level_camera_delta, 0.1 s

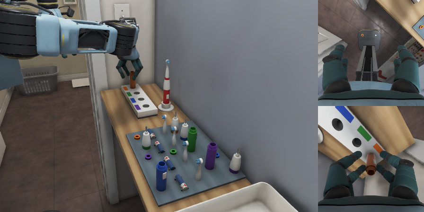R -127 391 1007, 1 100 0, -93 0 37, 38, tips 19 -27 131, 19 27 131, -19 19 130, -19 -19 130. L -348 217 787, 0 100 0, 83 0 -56, 112, tips 19 66 131, 19 -66 131, -19 -66 131, -19 66 131. Base. Camera 494, 1 48 88, 100 -2 0

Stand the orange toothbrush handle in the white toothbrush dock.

R500517500500500500501t500500500i500501501m500492497r500508497 L500500500 B500500500
